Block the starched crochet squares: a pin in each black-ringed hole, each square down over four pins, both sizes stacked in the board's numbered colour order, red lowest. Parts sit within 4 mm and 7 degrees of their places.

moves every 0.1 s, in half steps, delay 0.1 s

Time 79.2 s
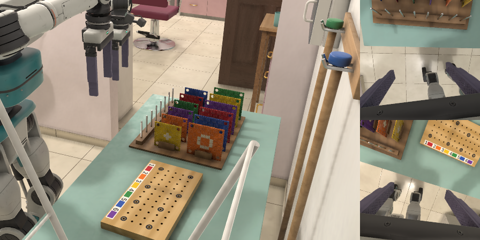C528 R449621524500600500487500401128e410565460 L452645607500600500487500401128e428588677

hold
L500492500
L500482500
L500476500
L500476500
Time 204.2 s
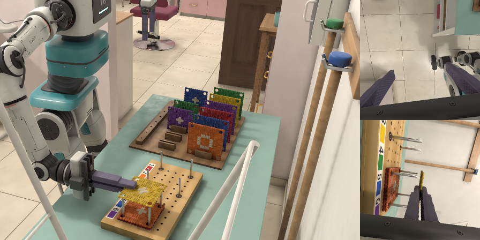C528 R480666461596500472500400500005e390598499 L472639713500600500483500401128e427586772

R500512500500500502500
R500524500
R500532500503500506500
R500532500505500509500
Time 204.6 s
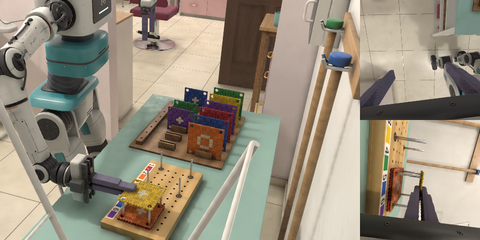C528 R480669461596501472501400500005e391599499 L471639713500600500483500401128e427586772

R500528500506500513500
R500526500506500515500
R500520498506500513500
R500518500503500512510
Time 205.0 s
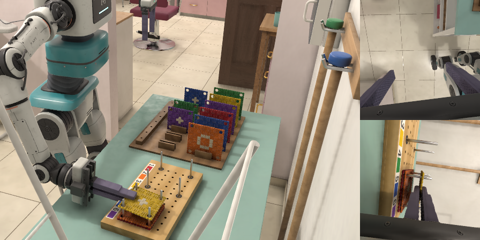C528 R480675461595512472511401496005e391599499 L471639713500600500483500401128e427586772

R500510500503500506509
hold
R500500500
hold
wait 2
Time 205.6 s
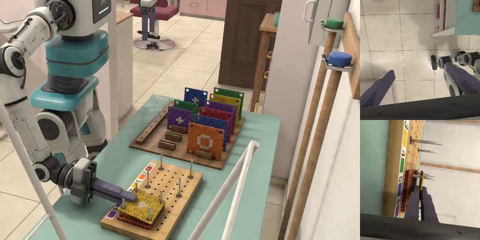C528 R480677461595515472514401494005e391598499 L471639713500600500483500401128e427586772

hold
hold
hold
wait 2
R479500509
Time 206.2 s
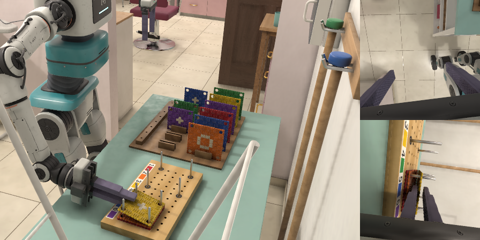C528 R480677461595515472514401494014e391598499 L471639713500600500483500401128e427586772

R458498517
R448494522500502500500
R453490528502504500500
R470482540506512501500
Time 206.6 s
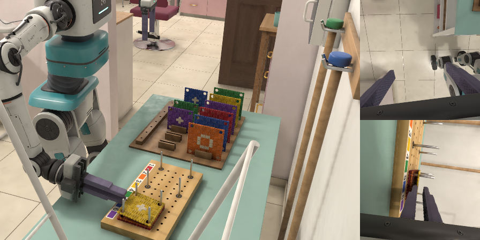C528 R471676465594516471514401494014e388595499 L471639713500600500483500401128e427586772

R492474553510522501510
R510468563514528500500
R518468570518530502500
R525472576521530504500
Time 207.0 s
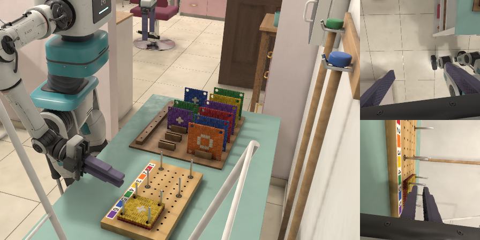C528 R471670479587521455513403480014e385586499 L471639713500600500483500401128e427586772

R531476577523528505500
R535482576525526509500
R539488576527522511500
R541492576529520511500
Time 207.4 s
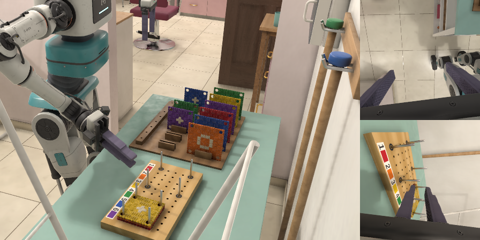C528 R477665494576533444513408463024e386587499 L471639713500600500483500401128e427586772

R543494575532520512500
R541494578532520512500
R540496580530520513500e569558502
R536496582529520511500e584556508
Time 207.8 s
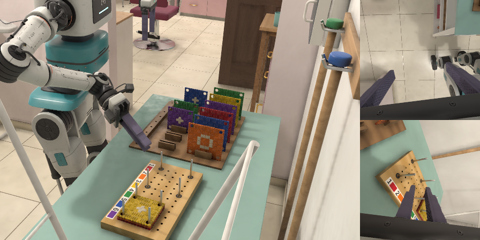C528 R486664511564553443513421441024e393597499 L471639713500600500483500401128e427586772

R536492582529522511500
R532492583530522513500
R532492585527522511500
R530490585527524511500
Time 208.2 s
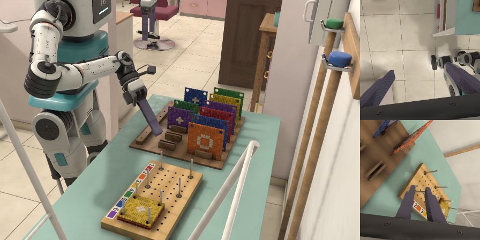C528 R494662529550569448508436423024e413609502 L472639713500600500483500401128e427587772

R530490585529524511500
R530490587529522511500e591520552
R531492589529522511500e588496550
R531492589529522511500e584474546
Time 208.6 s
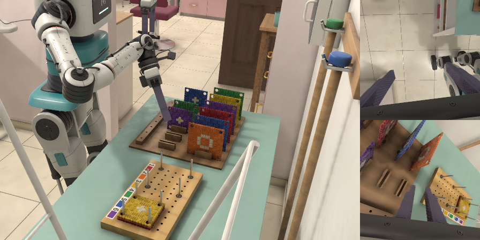C528 R501660548535583457498455411024e434617513 L471639713500600500483500401128e427587772

R531492589529522511500e575462541
R531494589529520511500e565458539
R531498589529520511500e557456538
R531502591529522511500e549458537
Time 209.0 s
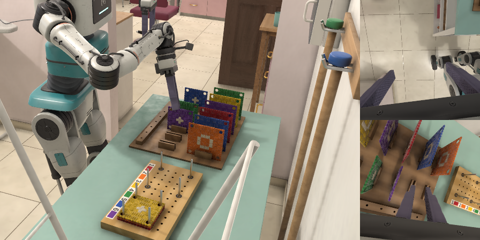C528 R507658567522593472486474404024e451610523 L471639713500600500483500401128e427587772

R531502589529522509500e541480543
R528504585529520509500e533500544
R525508578527518509500e527514545
R521506560519512506500e518514534
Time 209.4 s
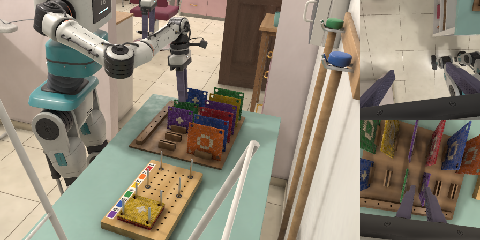C528 R514659588510599491470495405024e463606535 L471639713500600500483500401128e427587772

R515504541512508503500e511510523
R507504521e505502509
R503502508504502500500e500502502
hold
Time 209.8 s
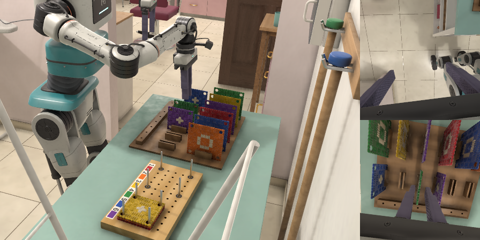C528 R516660594508600497466500406024e465606538 L471639713500600500483500401128e427587772

R500500498500500500500
R500502498
R500514498
R500528498
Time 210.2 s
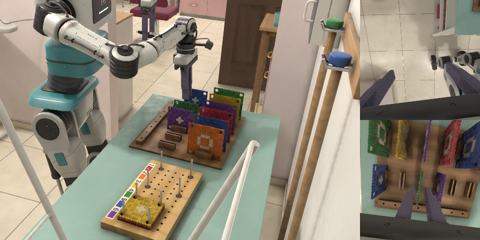C528 R516660594508600497466500406024e464607538 L471639713500600500483500401128e427586772

R500540500
R500544500
R498538500
R500526500
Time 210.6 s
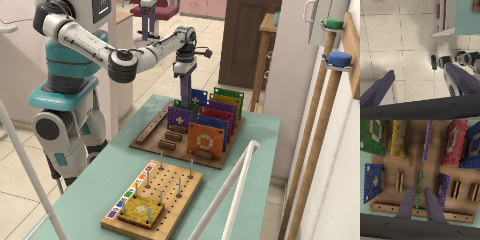C528 R516669593508600497466500406024e463610538 L471639713500600500483500401128e427586772

R500514500
hold
hold
R500500500500500500476
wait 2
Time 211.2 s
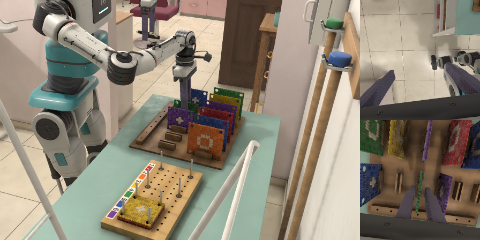C528 R516671593508600497466500406024e463612538 L471639713500600500483500401128e427586772

hold
hold
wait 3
R500478500
R500454500
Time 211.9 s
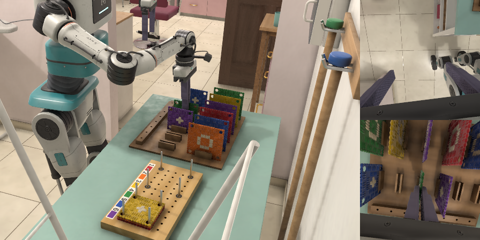C528 R516671593508600497466500406005e463612538 L472639713500600500483500401128e427586772

R500432498498498500500
R499420492496498498500e511454495
R495410476489494495500e508424481
R491408457481488494500e501400472
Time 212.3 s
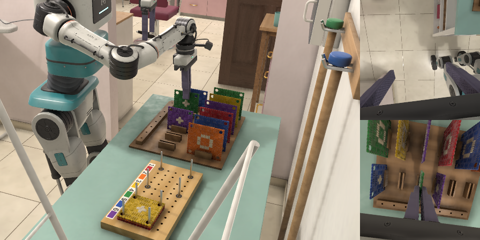C528 R516656592510599495467498406005e465601536 L472639713500600500483500401128e427587772

R487416439477484491500e490396465
R486430429473482489500e478410464
R485446423471480489500e469430461
R484460419471480491500e463442460
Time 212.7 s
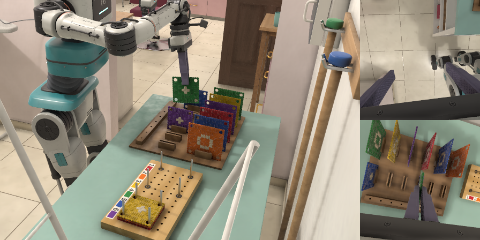C528 R514640581518597481477485404005e462585530 L471639713500600500483500401128e427587772

R482478416473480491500e457456457
R481494412473480489500e450478452
R481510408473480489500e446500448
R479522406471480489500e441512447
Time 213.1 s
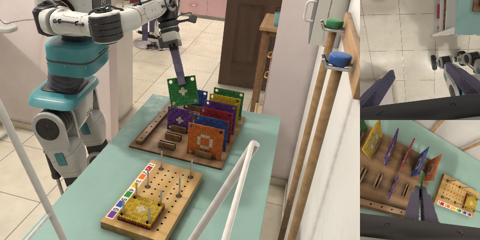C528 R510635562530589465490467406005e453576521 L471639713500600500483500401128e427587772

R479528406471480489500
R479530408473480489500
R479528408473480489500
R479524410472480487500
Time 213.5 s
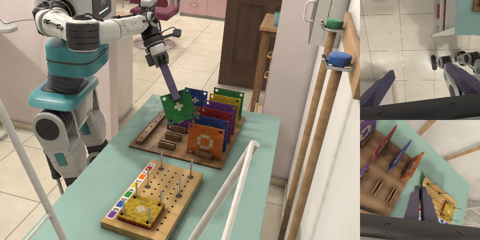C528 R505640542543577453500448415005e438580509 L472639713500600500483500401128e427587772

R480520414472480487500
R478518416473478489500
R478516416473478489500
R478516418472480487500
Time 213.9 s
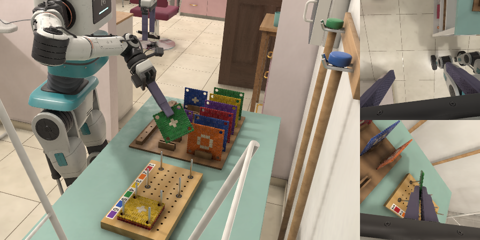C528 R501645523557562447508431428005e418586500 L472639713500600500483500401128e427587772

R478516418472480485500
R478516420472478487500
R474518420472478487500
R472520419472480487500
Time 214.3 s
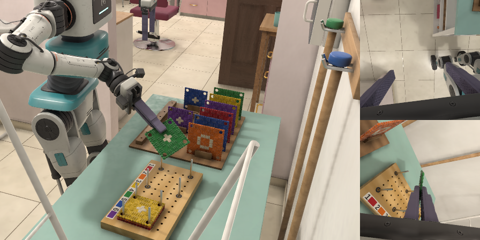C528 R496649505571545446511417445005e393590498 L471639713500600500483500401128e427587772

R472520419472480487500
R472520421472478487500
R471520421472478487500e474490505
R471520421472478487500e496490500
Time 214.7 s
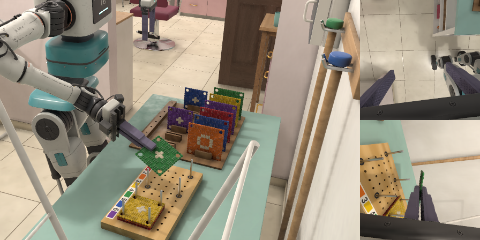C528 R490654487582527450509407465005e378590501 L471639713500600500483500401128e427587772

R473520423473478489500e516498496
R475520426473478489500e533504490
R478526436475478489500
R482532448479480490500
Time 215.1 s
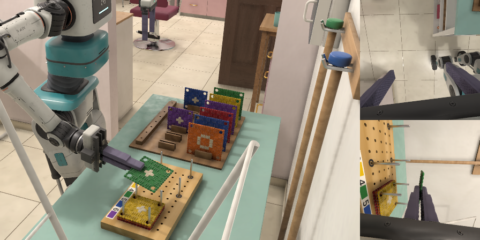C528 R483658470591510461505401487005e380589500 L471639713500600500483500401128e427586772

R488528463485486492500
R491524477489492495500e536532500
R495514489
hold
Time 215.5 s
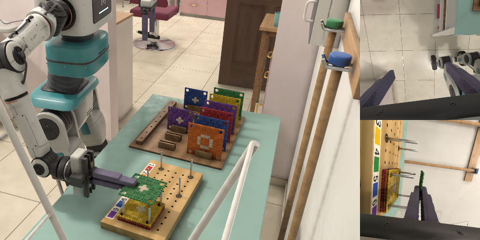C528 R480666461596500472500400500005e392596499 L471639713500600500483500401128e427587772

hold
hold
R502512500
R502526500500500502500
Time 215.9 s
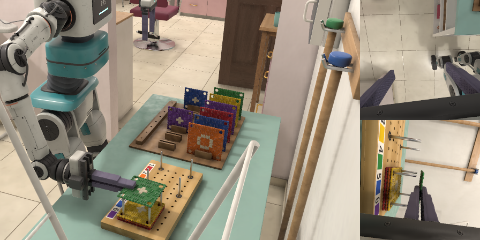C528 R480666461596500471500400500005e393597499 L472639713500600500483500401128e427587772

R502530500501500506500
R500530500503500510500
R500526500505500511500
R502522500506500513500
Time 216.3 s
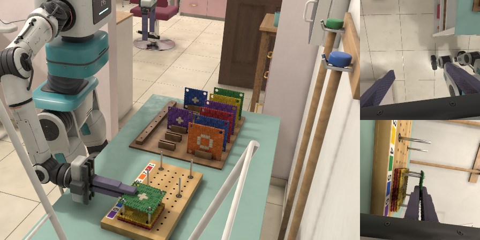C528 R480671461596504472504400499005e395598499 L472639713500600500483500401128e427587772

R502516500506500513500
R498514500505500511510
R498508500503500508509
hold
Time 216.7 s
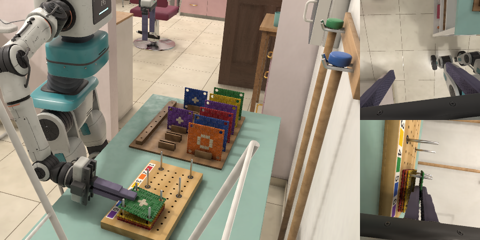C528 R480675461595514472513401495005e393597499 L471639713500600500483500401128e427587772

hold
hold
hold
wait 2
R481498508
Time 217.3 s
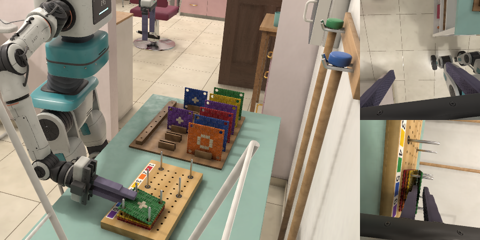C528 R480676461595516472515401494014e392596499 L471639713500600500483500401128e427587772

R460496517
R448496522
R451494526502502498500
R469486542506510497500
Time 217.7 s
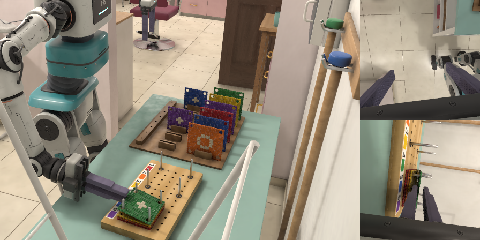C528 R473675464595516472515401494014e388594499 L471639713500600500483500401128e427587772

R491478559510518499510e472474503
R511470575512524501500e478476505
R522470584516528500500e488488501 Le500504500
R531474589520528502500e502502500
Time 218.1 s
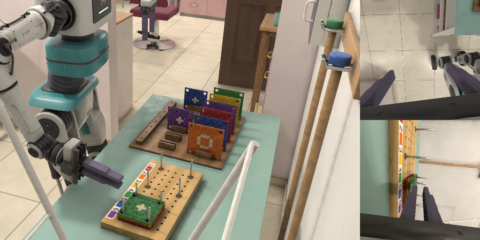C528 R470671476591517461513402486014e382588500 L471639713500600500483500401128e427586772

R537480588523526503500
R545484589523524507500
R547490589525522511500
R549494589527520511500
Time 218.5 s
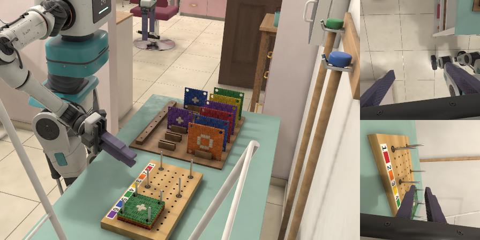C528 R477666496580527447511406468024e386590499 L471639713500600500483500401128e427587772

R547496589527520511500
R547496591528520513500
R545492591528520513500
R543490594528518513500
